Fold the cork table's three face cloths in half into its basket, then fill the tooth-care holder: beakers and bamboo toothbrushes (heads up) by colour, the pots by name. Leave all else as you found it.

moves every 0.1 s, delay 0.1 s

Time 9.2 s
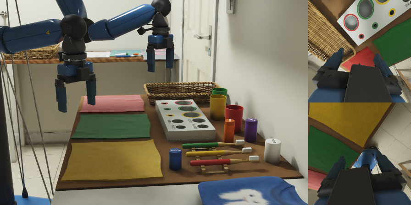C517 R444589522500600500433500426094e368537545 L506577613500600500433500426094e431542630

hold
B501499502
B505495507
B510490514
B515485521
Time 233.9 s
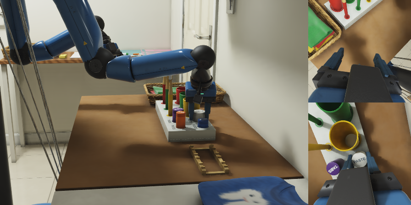C517 R538607557501593537600499498041e458559546 L463586625540582459429499429094e365566638

hold
hold
hold
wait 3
R500495500
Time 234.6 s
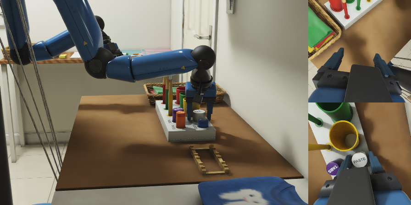C517 R538608557501593537600499498055e458559546 L463586625540582459429499429094e365566638

R500490500
R500483500
R500477499500501500506
R500473497500503500500
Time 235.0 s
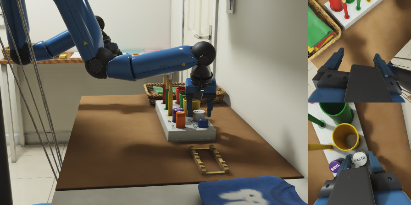C517 R538603557502593537600499498055e459559546 L463586625540582459429499429094e365566638

R499473492500505501515
R498480481499507501500
R497487471499509501509
R495492467499510501500
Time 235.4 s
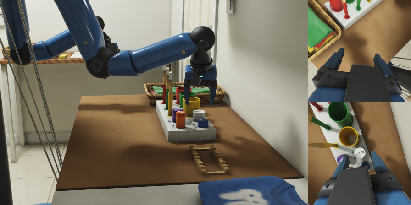C517 R538593553504593536600500491070e459559545 L463586625540582459429499429094e365566638

R493494466498510501505
R489496467498512501500
R485496470499514500503
R481497472499515500500
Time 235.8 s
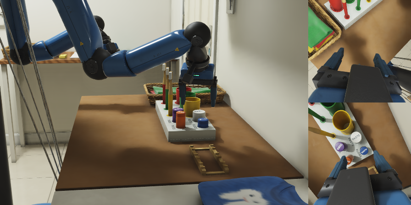C517 R534590536509594533596500471086e455560540 L463586625540582459429499429094e365566638

R478497474499516501503
R476498476499515501500
R475499477499515501503
R474500477499515500500
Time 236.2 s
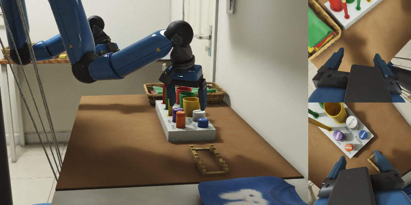C517 R525589526515594529588500452089e448562540 L463586625540582459429499429094e365566638

R474500478499515500500
R474499479499516501500
R475499480499516501500
R475499481499516501500
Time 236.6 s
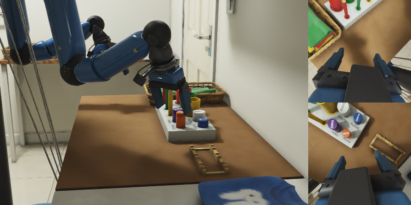C517 R514588516522595524574500433092e439564542 L463586625540582459429499429094e365566638

R476499482500516501500
R476500483500516501500
R477500484500515501500
R480500486500514500500
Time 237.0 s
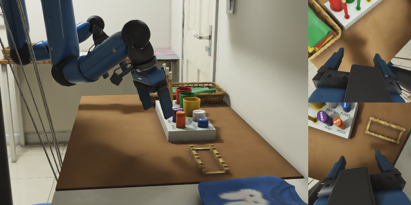C517 R501588507526595517552501415092e431565546 L463586625540582459429499429094e365566638

R483500489500512500500
R487500492499509500500
R492500495499505500500
R496500498500503501500
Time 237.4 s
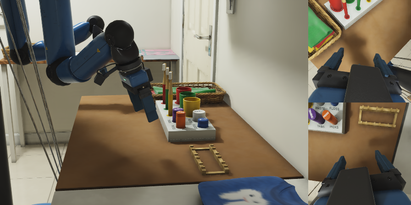C517 R495588503529595512539500408092e428566548 L463586625540582459429499429094e365566638

hold
hold
hold
hold
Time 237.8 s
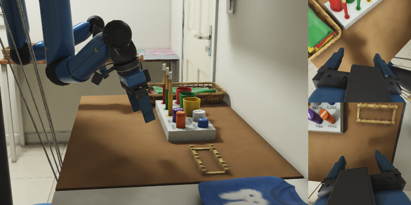C517 R494588502528595512536501407092e427566548 L463586625540582459429499429094e365566638

hold
hold
hold
hold
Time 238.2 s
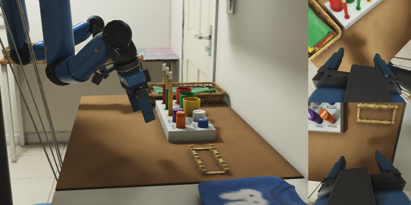C517 R494588502528595512536501407092e428566548 L463586625540582459429499429094e365566638

hold
hold
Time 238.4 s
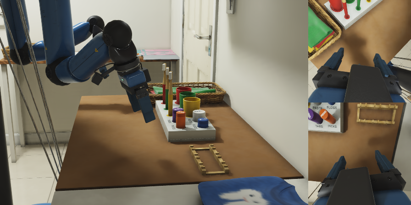C517 R494588502528595512536501407092e428566548 L463586625540582459429499429094e365566638

hold
hold
hold
hold
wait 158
done
